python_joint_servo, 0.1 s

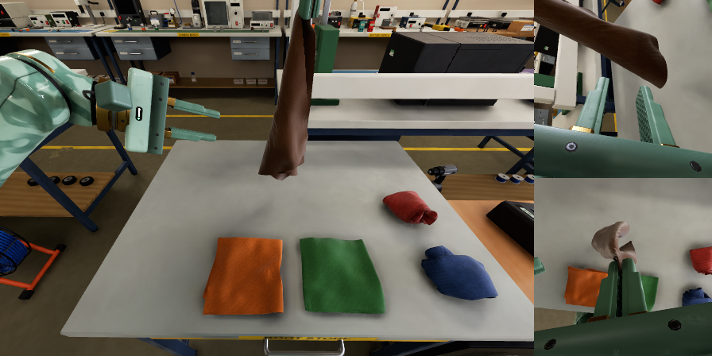R joints 147 7 -98 55 159 -127 73, 565 -59 1250, 30 -1 -95, 33 -94 11, 2. L joints 73 49 -37 120 109 -69 -58, 522 101 1091, 39 -82 -42, -43 24 -87, 30. Torso joints 230. Base. Head 0 43. Camera 197 0 1269, 73 0 -68, 0 -100 0
right.servo_j([2.563, 0.123, -1.707, 0.966, 2.775, -2.215, 1.278])
right.gripper.move(0.002)
left.servo_j([1.270, 0.860, -0.650, 2.103, 1.906, -1.210, -1.006])
left.gripper.move(0.030)
torso.move(0.230)
base.move(0.000, 0.000, 0.000)
head.move(0.000, 0.752)

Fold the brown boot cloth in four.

right.servo_j([2.559, 0.124, -1.692, 0.967, 2.761, -2.221, 1.404])
right.gripper.move(0.000)
left.servo_j([1.280, 0.867, -0.663, 2.113, 1.886, -1.182, -0.848])
